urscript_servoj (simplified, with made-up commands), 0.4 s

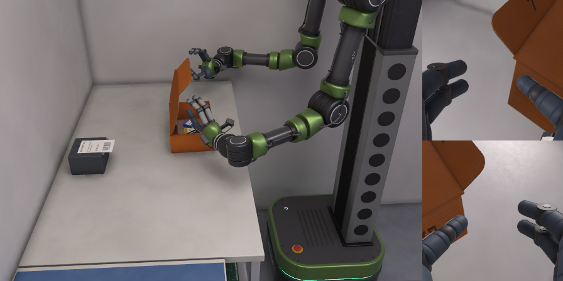R joints 16 -2 91 82 -71 -79, 580 -148 214, 57 63 53, -21 -51 84, 53, tips 0 -36 146, 12 35 147, -12 34 147. L joints 27 5 83 82 -83 -81, 586 230 213, 56 -64 52, 19 -51 -84, 53, tips 0 35 145, 12 -35 146, -12 -34 146. Torso joints 653. Base. Camera 563 1493 892, -3 -84 -54, -100 4 -2
right: servoj([0.2841, -0.0269, 1.5839, 1.4343, -1.2356, -1.3792])
right: rq_move(147)
right: set_thumb([0.000, -0.036, 0.146])
right: set_index([0.012, 0.035, 0.147])
right: set_middle([-0.012, 0.034, 0.147])
left: servoj([0.4757, 0.0865, 1.4541, 1.4370, -1.4519, -1.4203])
left: rq_move(149)
left: set_thumb([0.000, 0.035, 0.145])
left: set_index([0.012, -0.035, 0.146])
left: set_middle([-0.012, -0.034, 0.146])
set_torso([0.653])
set_base([0.000, 0.000, 0.0000])

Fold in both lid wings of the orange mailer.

right: servoj([0.2755, 0.0230, 1.6574, 1.3319, -1.4822, -0.4342])
right: rq_move(146)
right: set_index([0.012, 0.036, 0.147])
right: set_middle([-0.012, 0.035, 0.147])
left: servoj([0.4510, 0.1338, 1.5298, 1.3418, -1.6859, -0.4930])
left: rq_move(148)
left: set_index([0.012, -0.034, 0.146])
left: set_middle([-0.012, -0.034, 0.147])
set_base([0.000, 0.000, -0.0001])
